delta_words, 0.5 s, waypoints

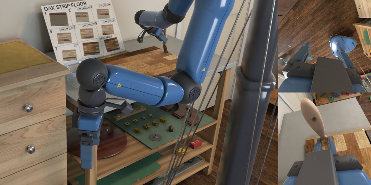R 179 709 2061, 57 65 51, 66 0 -75, 22. L -85 617 860, 0 100 0, 7 0 100, 94. Base. Camera 1626, 3 45 89, 100 -7 0

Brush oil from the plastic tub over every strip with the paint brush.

R left 114 near 102 tipnear 4 tipleft 4 close 22 L right 0 B500500500
